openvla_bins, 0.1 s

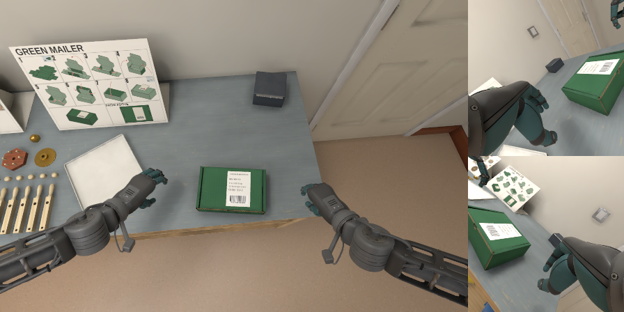R 214 126 676, -8 15 99, -37 -92 11, 8, tips 15 30 124, 15 63 125, 6 43 74, -10 40 66. L -229 104 685, 11 15 98, -45 89 -9, 48, tips 15 -15 124, 21 -78 125, 4 -78 126, -12 -79 122. Base. Head 0 69. Camera 1617, 0 -36 -93

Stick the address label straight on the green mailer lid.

done
